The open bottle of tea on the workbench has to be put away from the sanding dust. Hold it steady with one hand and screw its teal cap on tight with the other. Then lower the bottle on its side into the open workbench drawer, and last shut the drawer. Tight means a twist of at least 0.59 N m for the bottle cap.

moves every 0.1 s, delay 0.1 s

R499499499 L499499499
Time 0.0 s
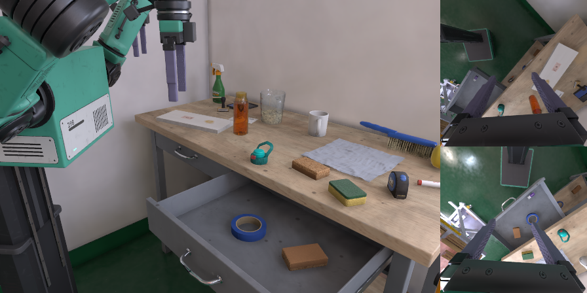C523 R477540417500600500508500600080e452496349 L425535556500600500509500600080e449482486

L498499498500500502500
L498499498500500507500
L498499496500501515500
L497499494500501523500
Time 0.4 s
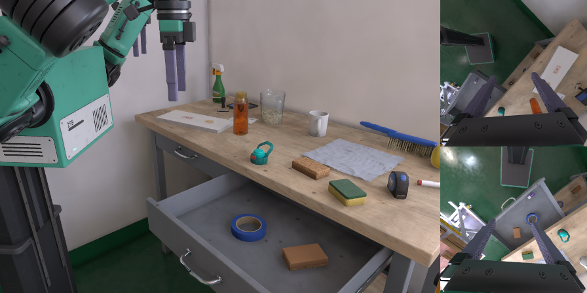C523 R477539417500600500508500600080e452496349 L425535555492600500509501600080e451483486

L497498492499501532500
L497496491499501540500
L498495491497501544500e536546490
L499495491496500544500
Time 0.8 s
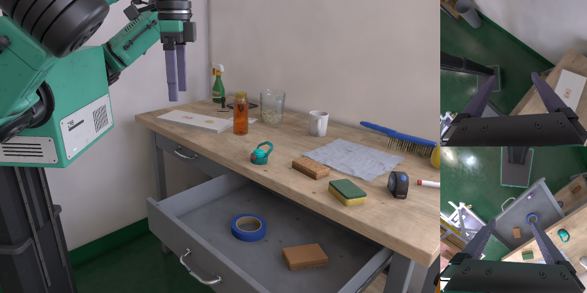C523 R477540417500600500508500600080e452496349 L424534552444583499509507599080e465496482

R497499499 L500495490493499544500
L502496489491498544500
L505496490490496543500
L508496490488494542500e506554509
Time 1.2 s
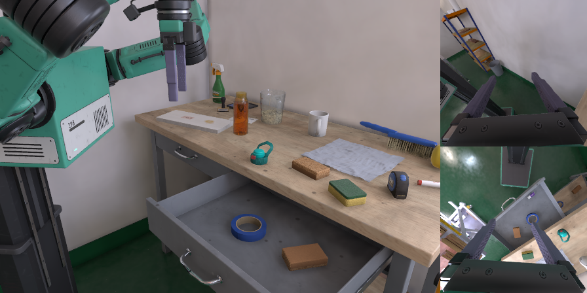C523 R477539417500600500508500600080e452496349 L426533548405530492498520598080e476519480

L510497490486491542500e499553512
L511497490486490541500e494554511
L512497491485487540500e489552511
L514497492485484539500e485548511
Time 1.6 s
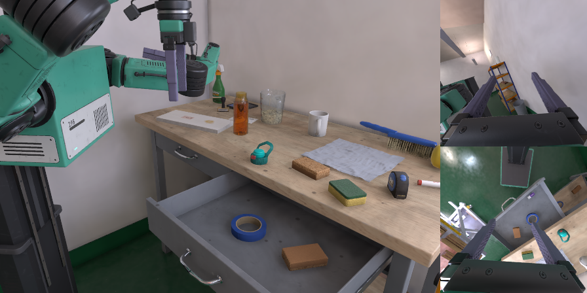C523 R477539417500600500508500600080e452496349 L431531545408466480469530590080e477543484

L516497493485482538500e483543510
L518498493486480537500e477546505
L521498493489477536500e467554501
L524499492492475536500e458557498
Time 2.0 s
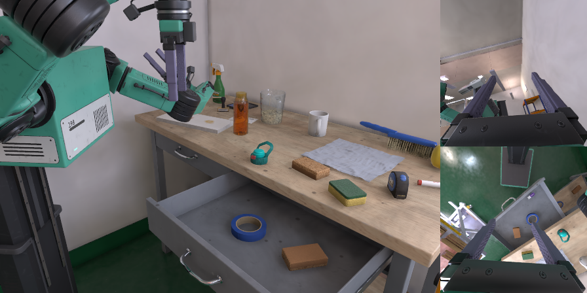C523 R477539417500600500508500600080e452496349 L439531542449419472431519570080e469563487

L528501490498474535500e450552498
L533505487504473535500e444544500
L538512483511474534500e440535503
L543520479518476532500e437527507
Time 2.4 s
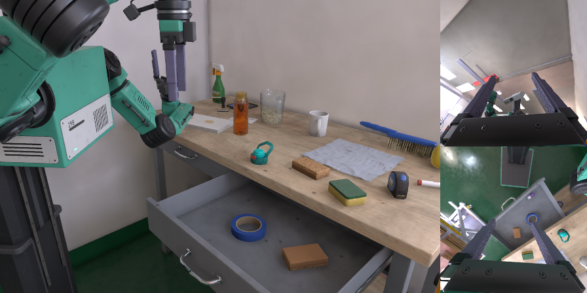C523 R477539417500600500508500600080e452496349 L452532538509407463410476537080e449585487

L546529477524479531500e436517511
L548538477528481530500e438508514
L547545478531482527500e449501512
L546550480532484525500
